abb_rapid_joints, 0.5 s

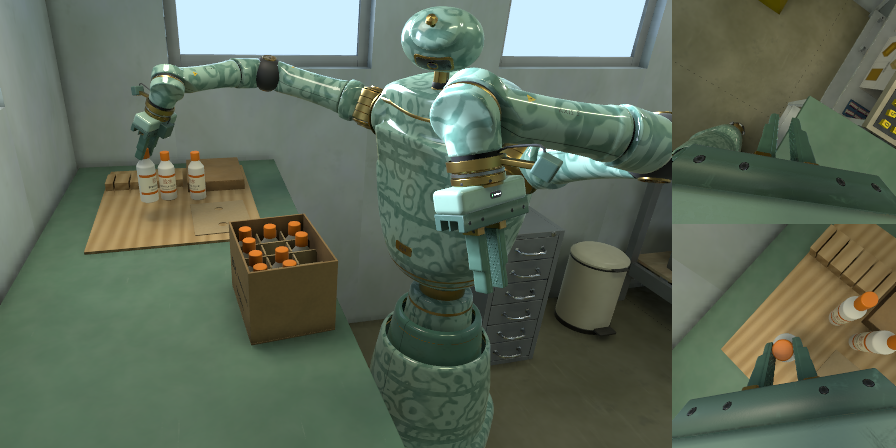R joints 123 54 -114 72 -129 94 -138, 627 -507 198, 28 -36 -89, -79 -61 0, 25. L joints 156 64 -130 97 146 -138 164, 457 487 294, -1 35 -94, 100 0 -1, 16. Torso joints 260. Base. Camera 919 825 617, -51 -75 -43, -84 55 4
T_ROB_R: MoveAbsJ [123.2,54.0,-114.1,71.8,-129.3,93.7,-138.0], vmax, fine, tool0;
T_ROB_R: g_MoveTo 24.7;
T_ROB_L: MoveAbsJ [155.9,64.5,-129.9,96.7,145.7,-138.0,163.8], vmax, fine, tool0;
T_ROB_L: g_MoveTo 16.1;
Set_torso [259.8];
Set_base [0.0,0.0,0.0];

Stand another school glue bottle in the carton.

T_ROB_R: MoveAbsJ [131.6,50.7,-114.0,89.2,-131.3,105.0,-130.7], vmax, fine, tool0;
T_ROB_R: g_MoveTo 0.0;
